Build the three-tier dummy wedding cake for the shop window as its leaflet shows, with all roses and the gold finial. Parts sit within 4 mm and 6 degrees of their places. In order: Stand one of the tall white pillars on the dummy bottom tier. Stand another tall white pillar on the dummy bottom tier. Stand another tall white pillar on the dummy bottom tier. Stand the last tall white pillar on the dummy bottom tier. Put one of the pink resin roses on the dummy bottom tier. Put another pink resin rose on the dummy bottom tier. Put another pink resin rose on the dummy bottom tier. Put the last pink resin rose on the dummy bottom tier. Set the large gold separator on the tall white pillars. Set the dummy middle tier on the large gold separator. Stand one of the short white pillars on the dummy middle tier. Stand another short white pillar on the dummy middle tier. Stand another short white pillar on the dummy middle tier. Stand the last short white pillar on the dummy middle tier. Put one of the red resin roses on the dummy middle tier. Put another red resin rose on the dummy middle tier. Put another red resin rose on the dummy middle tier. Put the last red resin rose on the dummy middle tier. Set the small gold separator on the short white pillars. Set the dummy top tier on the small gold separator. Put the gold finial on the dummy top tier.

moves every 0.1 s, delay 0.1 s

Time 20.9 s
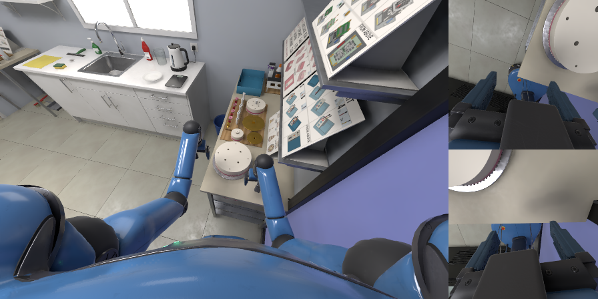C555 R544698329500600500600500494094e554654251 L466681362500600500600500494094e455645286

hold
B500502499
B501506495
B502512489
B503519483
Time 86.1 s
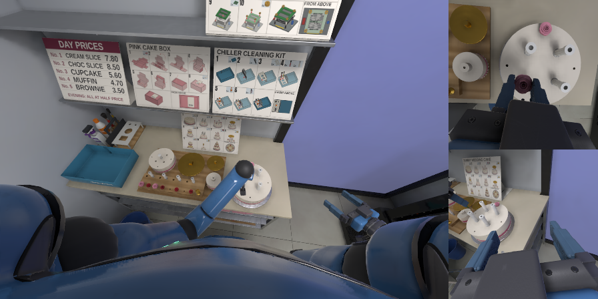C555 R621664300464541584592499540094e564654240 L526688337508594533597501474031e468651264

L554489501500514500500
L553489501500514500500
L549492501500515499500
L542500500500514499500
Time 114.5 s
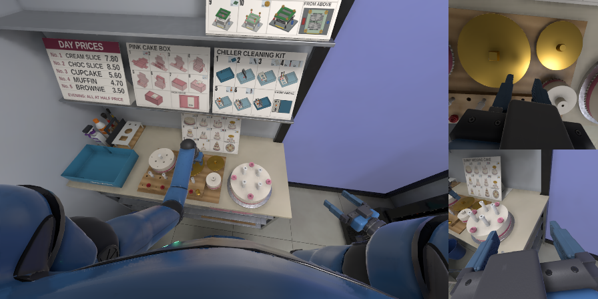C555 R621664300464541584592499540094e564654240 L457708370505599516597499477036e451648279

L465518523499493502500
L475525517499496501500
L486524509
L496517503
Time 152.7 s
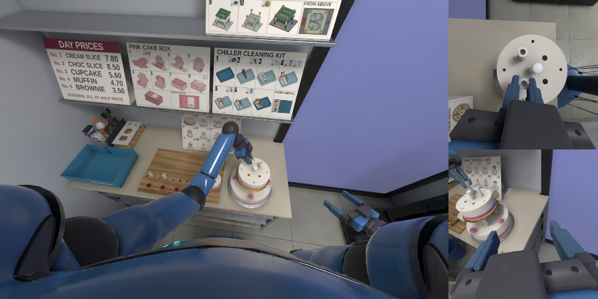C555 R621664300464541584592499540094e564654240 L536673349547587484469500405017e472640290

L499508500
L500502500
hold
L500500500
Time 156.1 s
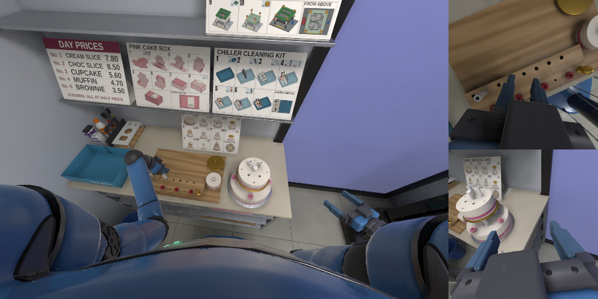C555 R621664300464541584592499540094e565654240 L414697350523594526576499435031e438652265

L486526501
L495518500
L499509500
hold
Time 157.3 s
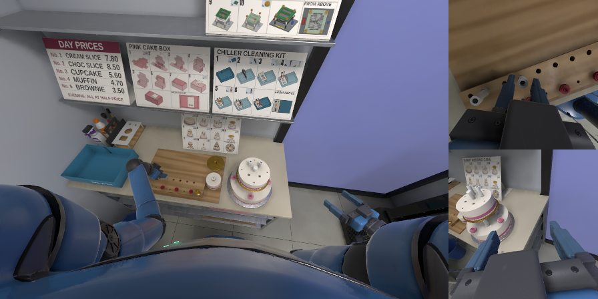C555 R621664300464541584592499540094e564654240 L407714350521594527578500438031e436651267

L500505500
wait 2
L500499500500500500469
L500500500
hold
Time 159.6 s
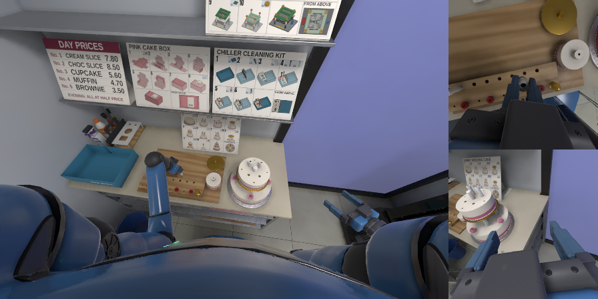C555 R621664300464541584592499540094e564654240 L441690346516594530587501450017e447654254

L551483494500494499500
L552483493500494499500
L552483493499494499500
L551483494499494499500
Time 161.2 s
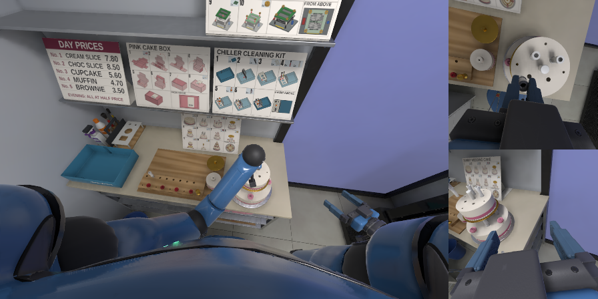C555 R621664300464541584592499540094e564654240 L531659335504594534599501487017e476647270

L541501495500495499500
L531516496
L516520498
L504517499
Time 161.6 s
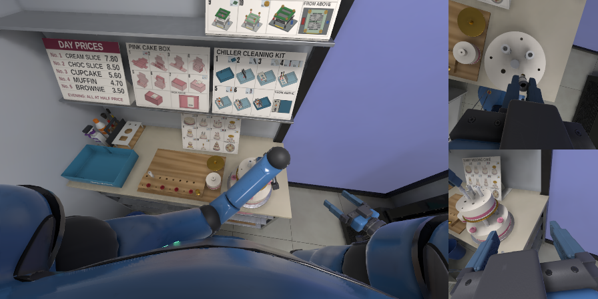C555 R621664300464541584592500540094e564654240 L547662333502594534600501494017e487641273

L498510499
L498503500
hold
hold
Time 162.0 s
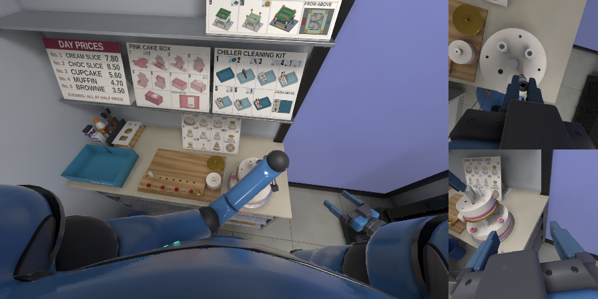C555 R621664300464541584592499540094e565654240 L548665333502594534600500493017e486642272

L501501501
L501503501
L500506501500499500500
L499510500
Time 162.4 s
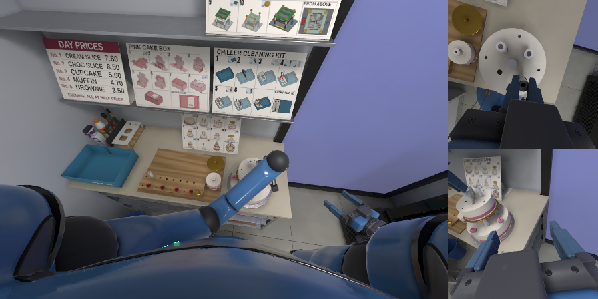C555 R621664300464541584592500540094e564654240 L548666334502594534600500493017e486642272

L499515499
L500519499
L500517500
L500513500500500500514
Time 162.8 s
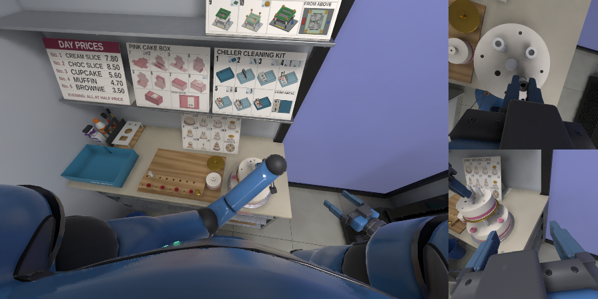C555 R621664300464541584592499540094e564654240 L548673334502594534600500494017e485643271

L500507500
hold
hold
hold
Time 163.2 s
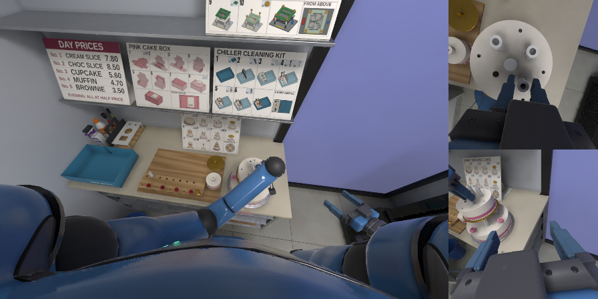C555 R621664300464541584592499540094e564654240 L548676334502594534600500494031e484644270

hold
L500493500
L499484500
L495472501
L487465502
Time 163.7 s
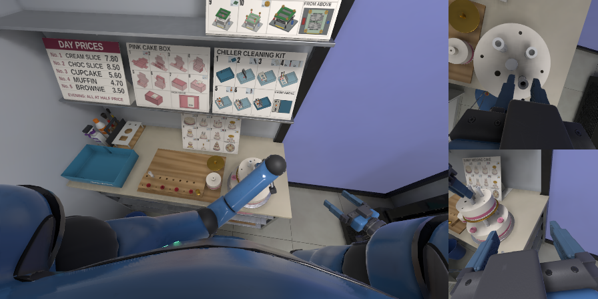C555 R621664300464541584592500540094e564654240 L548671334502594534600500494031e485643271

L470476504500499500500
L453493505500497500500
L445506506500496500500
L444511507500496500500
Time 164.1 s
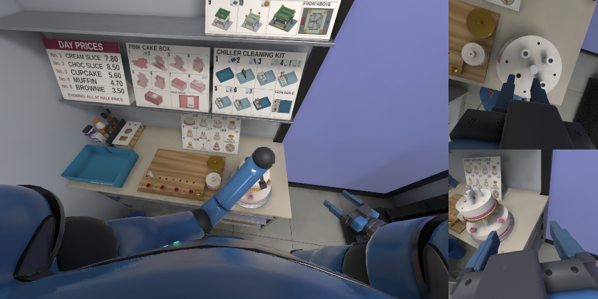C555 R621664300464540584592500540094e564654240 L533663336502594534600499497031e479645271

L445513507500497501500
L446513507500497501500
L447513507500496501500
L446513506500496501500
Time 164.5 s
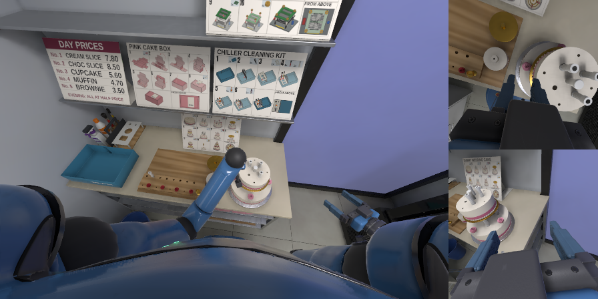C555 R621664300464541584592499540094e565654240 L509669339500594534600499502031e466651265

L446513506500497500500
L446513506500497500500
L446512507501496501500
L446512507501496501500
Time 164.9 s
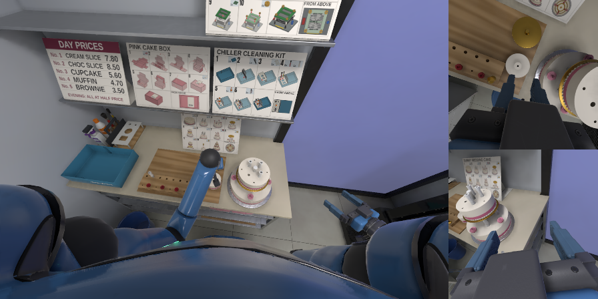C555 R621664300464540584592499540094e564654240 L485674341498594534600499506031e455654258

L446513507500497501500
L446513507500497500500
L446512507500496500500
L446512506500496501500
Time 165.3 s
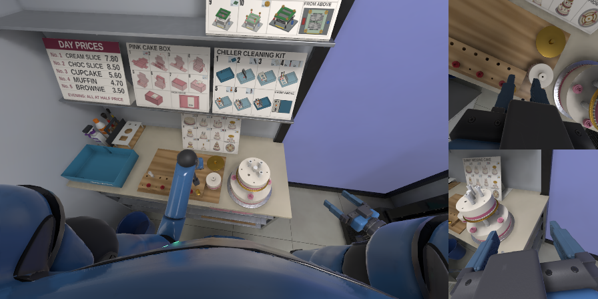C555 R621664300464540584592500540094e564654240 L461680344497594534599499511031e450654252

L446512507500497501500
L446513507500497501500
L446513507500496501500
L446512507501496501500
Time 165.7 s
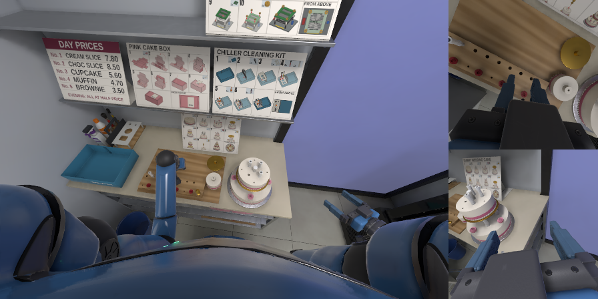C555 R621664300464540584592499540094e564654240 L437686347495594533599499516031e448654251

L446512507500497501500
L446512507500497501500
L446512508500496501500
L446512508500496500500
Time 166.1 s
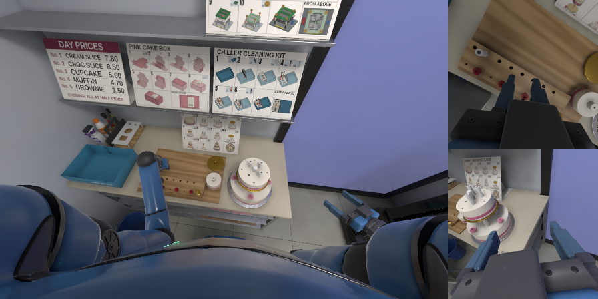C555 R621664300464541584592500540094e564654240 L413691350493594533598500521031e445654256

L446513508500496500500
L447515507500496501500
L457522505
L469529504500499501500
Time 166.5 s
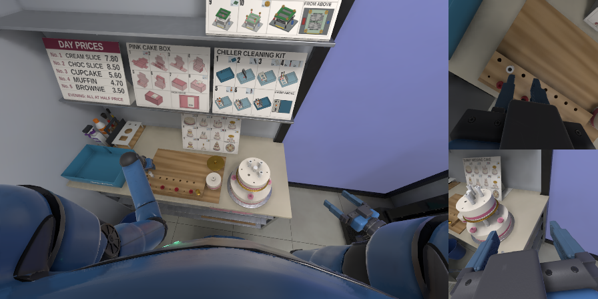C555 R621664300464541584592499540094e565654240 L390698353491594533596500527031e438652265

L483526503
L495517502
L500508500
L501502500
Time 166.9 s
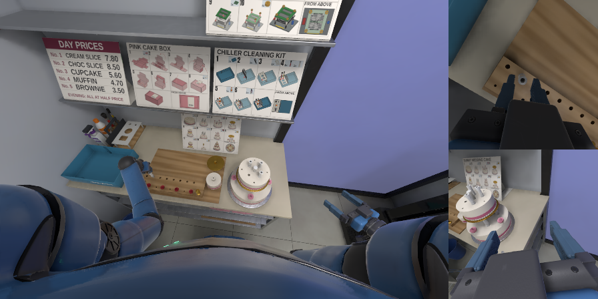C555 R621664300464541584592499540094e565654240 L384708354491594533596500527031e434651268

hold
hold
hold
hold
L500500500
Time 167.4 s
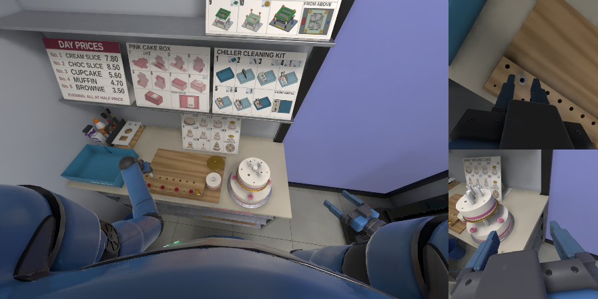C555 R621664300464541584592499540094e564654240 L384708354491594533596500527031e434651268

L499500500
hold
L500500500
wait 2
L500504500
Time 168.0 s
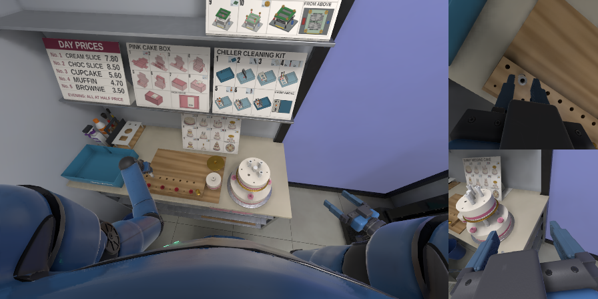C555 R621664300464541584592499540094e564654240 L384708354491594533596500527031e434651268

L500509500
L500515500
L500519500
L500517500
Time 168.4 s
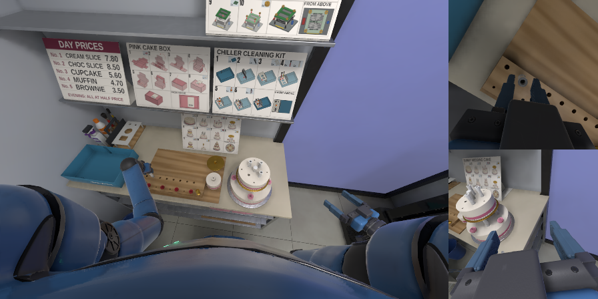C555 R621664300464541584592499540094e564654240 L384712354491594533596500527031e434650268

L500511500
L500505500
hold
hold
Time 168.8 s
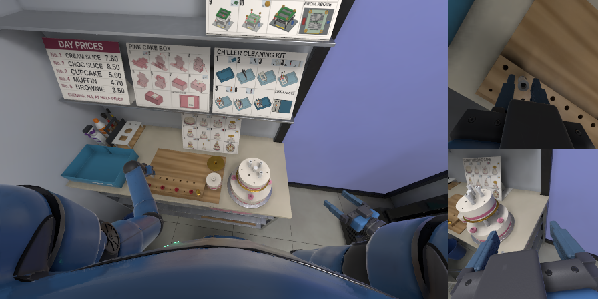C555 R621664300464541584592499540094e565654240 L384718354491594533596500527031e433650269

L500499500500500500469
hold
hold
L500500500
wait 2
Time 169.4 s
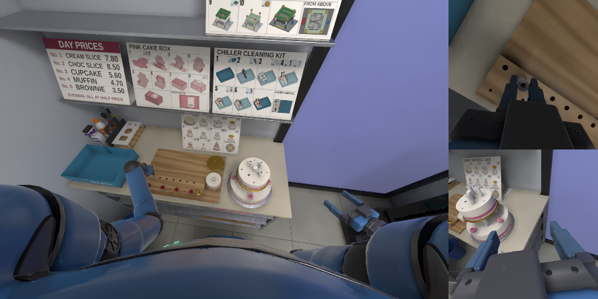C555 R621664300464541584592499540094e564654240 L384718354491594533596500527018e433650269

hold
hold
L500493500
L500484500
L504471499
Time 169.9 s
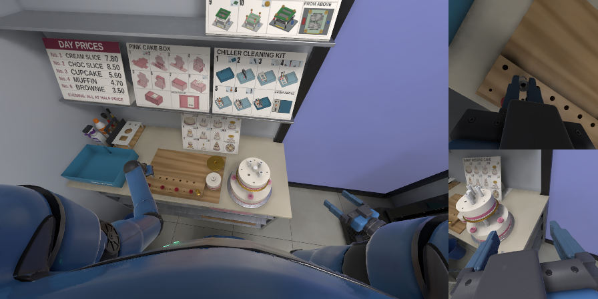C555 R621664300464541584592499540094e564654240 L384716354491594533596500527017e433650268

L510462498
L523463497500503500500
L537469496500506500500
L548477494500508499500
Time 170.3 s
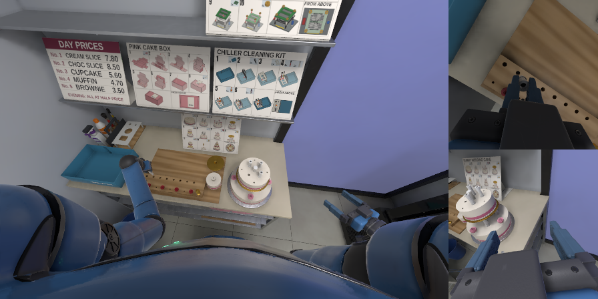C555 R621664300464541584592499540094e565654240 L389702353491594533597500525017e436651266

L553481494500508499500
L555483494500508500500
L555484494500509500500
L555484493500509499500
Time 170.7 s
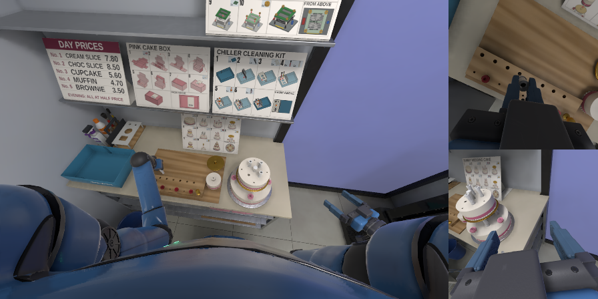C555 R621664300464541584592499540094e564654240 L411693351494594534599501514017e444654258

L555484493500508499500
L555484493499508499500
L555484494499509499500
L556484494500509499500
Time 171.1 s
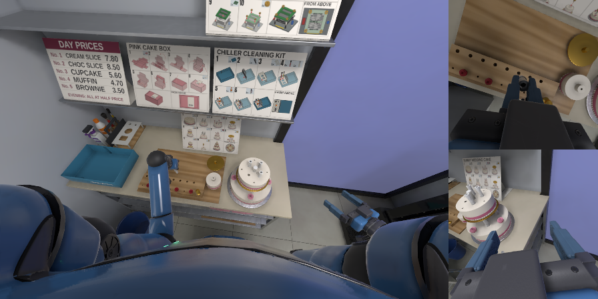C555 R621664300464541584592499540094e564654240 L435685348498594534600501502017e448654252

L556484493500508499500
L555484493500508499500
L555483493500509499500
L555483493500509499500
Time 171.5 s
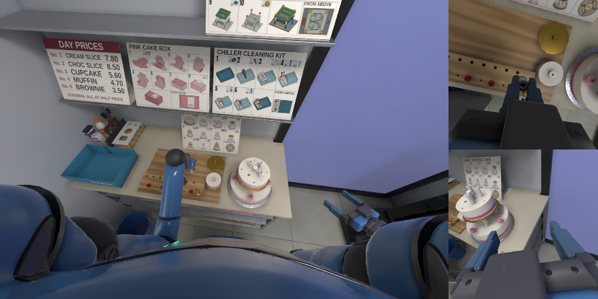C555 R621664300464541584592499540094e564654240 L459678345503594534599501490017e449654251

L555483494500508499500
L556483494499508499500
L555484493499509500500
L555484493500509500500
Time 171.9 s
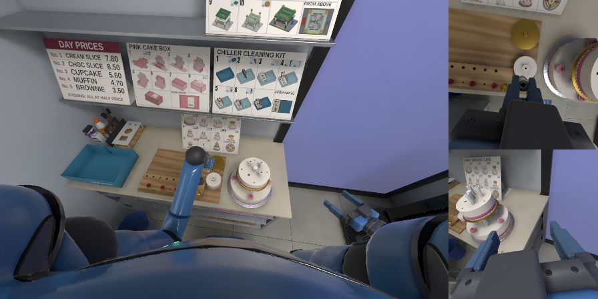C555 R621664300464541584592499540094e564654240 L482671342507594534597500478017e453654257

L556483493500508499500
L555483493500508499500
L555483493499509499500
L555483493499509499500
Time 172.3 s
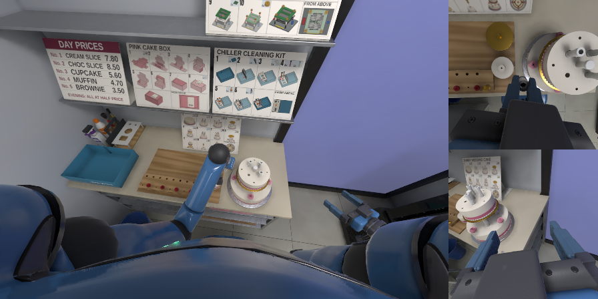C555 R621664300464541584592499540094e564654240 L506664339511594533594501466017e461652264

L553486493500508500500
L546498494500507500500
L536511495500505499500
L519516497500503499500
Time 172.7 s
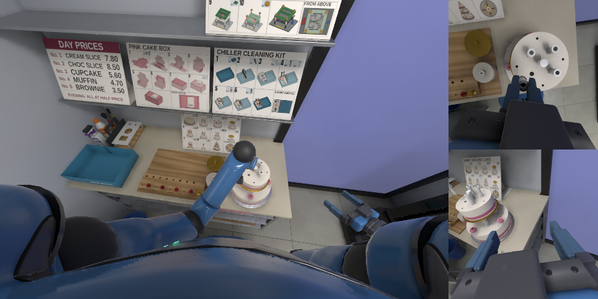C555 R621664300464541584592500540094e564654240 L529659336515594530589501455017e473647271

L506515499
R499499500 L500510500
hold
hold
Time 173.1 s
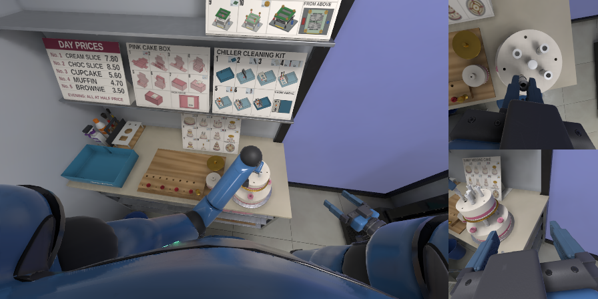C555 R621664300464541584592499540094e564654240 L534665336516594530588500452017e474648270

hold
L501504499
L500509499
L500515500
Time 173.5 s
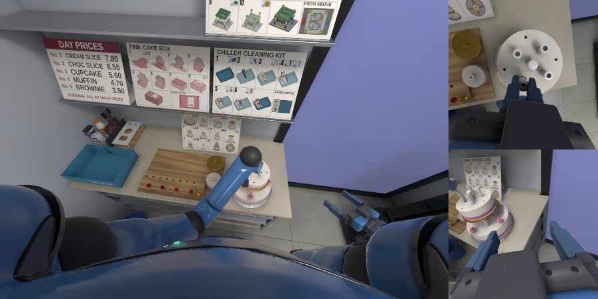C555 R621664300464541584592500540094e564654240 L534666335516594530588500452017e473648269

L500519500
L499519500
L499515500500500500514
L500508500
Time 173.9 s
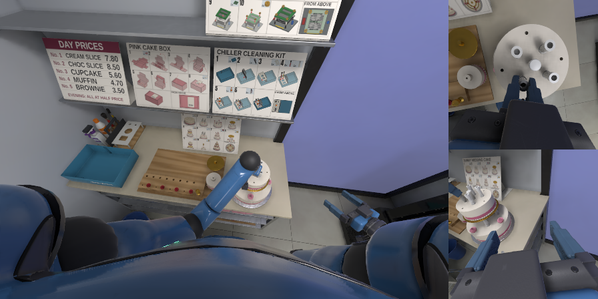C555 R621664300464541584592499540094e565654240 L534674335516594530588500452017e471649267

hold
L500500500
hold
L500500500
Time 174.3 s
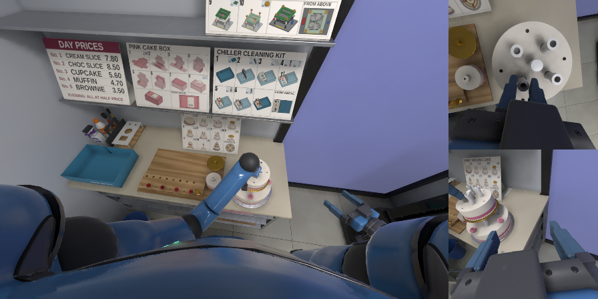C555 R621664300464541584592499540094e564654240 L534676336516594530588500452025e470649267

hold
hold
L500494500
L499486499
L496474499
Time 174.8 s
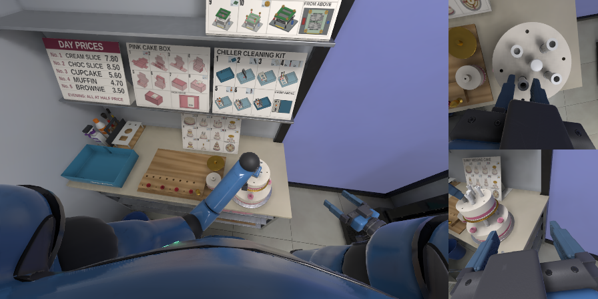C555 R621664300464541584592499540094e564654240 L534674336516594530588500452031e471649267

L490468499500501500504
L476483498500504500500
L462504497500506500500
L455518496500507500500
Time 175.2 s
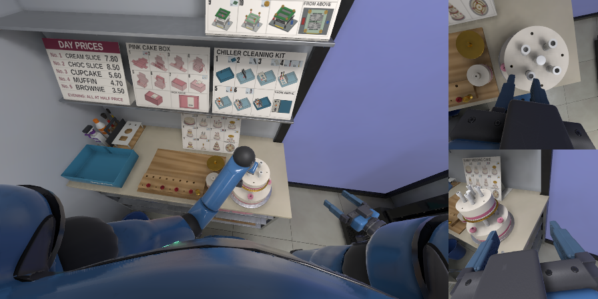C555 R621664300464540584592500540094e564654240 L526665335517594530586500449033e470649268

L453524496500507500500
L454526496500507500500
L456526496500506500500
L457526496500506501500
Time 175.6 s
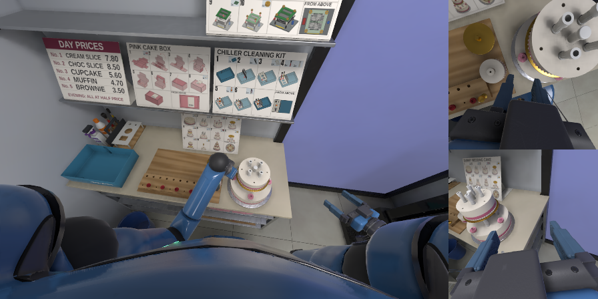C555 R621664300464541584592499540094e565654240 L507676333521594527580500440035e457653257

L456526496500507501500
L456526496500507500500
L455526496500506500500
L455526496500506501500
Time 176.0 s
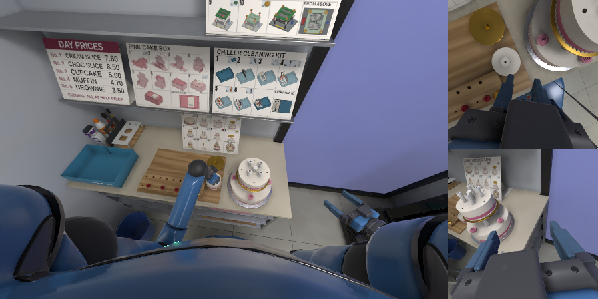C555 R621664300464540584592500540094e564654240 L487687331524594525573499432035e448655246

L455526496501506501500
L456526496501506500500
L456526496500507500500
L457527496500508501500
